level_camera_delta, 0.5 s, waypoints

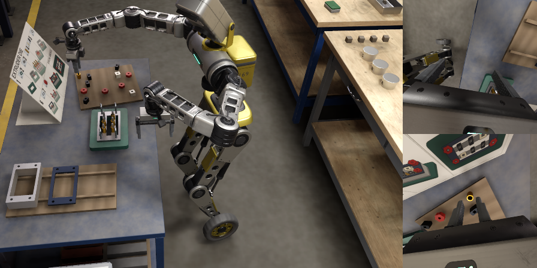R -528 1248 1663, 0 100 0, 3 0 100, 28. L -109 1140 1129, 0 100 0, -99 0 -14, 110. Base. Camera 1320, 4 71 71, 100 -6 0

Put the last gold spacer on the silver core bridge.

R500511501500501500500 L500500500 B500500500
